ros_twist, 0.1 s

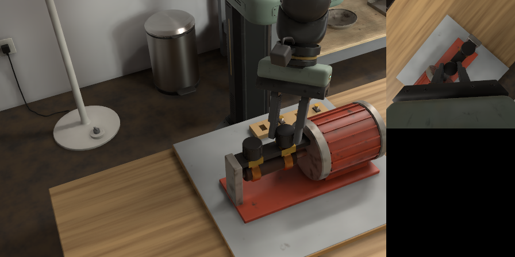R 721 -345 139, 29 -28 -91, -70 -71 0, 31. Camera 1266 -674 706, -72 22 -65, 36 93 -8

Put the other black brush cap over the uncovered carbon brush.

twist: {linear: {x: 0.001, y: -0.005, z: 0.000}, angular: {x: 0.01, y: 0.00, z: -1.98}}
gripper: {position: 0.025}
